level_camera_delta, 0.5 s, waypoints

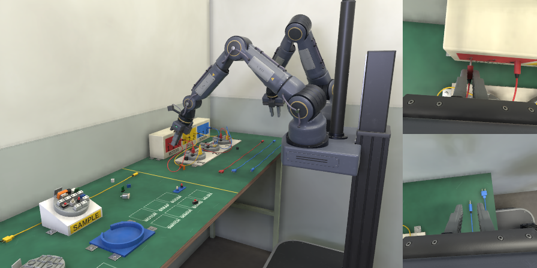R 402 323 1712, 23 89 39, 86 0 -51, 26. L -131 404 1448, -40 89 22, 49 1 87, 9. Base. Camera 483, 0 24 97, 100 1 0

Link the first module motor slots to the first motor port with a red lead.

R500500500 L478498512500500500491
